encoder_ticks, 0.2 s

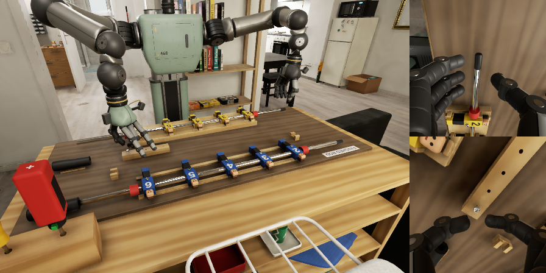R joints 113 39 -127 93 -67 16 102, 575 -286 59, 1 -1 -100, 77 64 0, 17, tips 0 -19 129, 23 102 129, 0 16 130, -23 101 131. L joints 129 71 -128 106 -83 15 -59, 461 435 109, 0 -8 -100, 100 -2 0, 34, tips 0 27 145, 23 -25 146, 0 -25 147, -23 -25 146. Torso joints 671. Base. Camera 1250 -247 424, -83 29 -47, 34 94 -2
3335,2492,608,3101,1280,2229,3204,17,0,-19,129,23,102,129,0,16,130,-23,101,131,3510,2852,587,3250,1104,2215,1375,34,0,27,145,23,-25,146,0,-25,147,-23,-25,146,671,0,0,2048

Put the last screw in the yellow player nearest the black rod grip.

3331,2493,609,3103,1283,2225,3206,17,0,-19,129,23,102,129,0,16,130,-23,102,130,3510,2852,587,3250,1104,2215,1375,34,0,27,145,23,-25,146,0,-26,147,-23,-26,146,671,0,0,2048
